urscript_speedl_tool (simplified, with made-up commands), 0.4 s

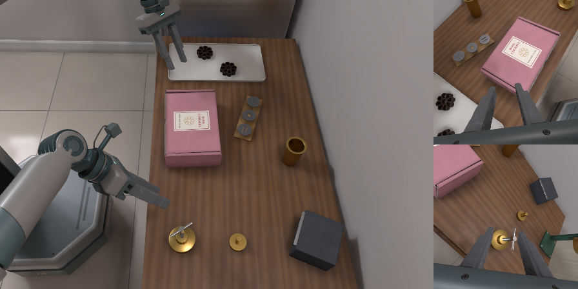R -93 774 330, 66 75 -4, 50 -48 -72, 51. L -77 768 786, 35 86 -36, -72 0 -69, 40. Base. Camera 949, 5 85 53, 100 -6 0

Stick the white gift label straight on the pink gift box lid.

right: speedl(in_tool([0.001, -0.001, -0.001, 0.00, 0.00, 0.00]), a=5)
right: rq_move(154)
left: speedl(in_tool([-0.017, -0.021, -0.021, 0.04, -0.02, -0.08]), a=5)
left: rq_move(176)
set_base([0.000, 0.000, 0.000])
